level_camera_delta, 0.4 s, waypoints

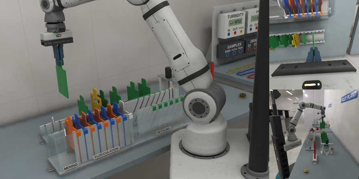R -312 304 1179, -3 100 -1, -84 -3 -55, 3. Base. Camera 1422, -2 35 94, 100 7 0

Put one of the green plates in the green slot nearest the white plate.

R654497512487500518497 B500500500
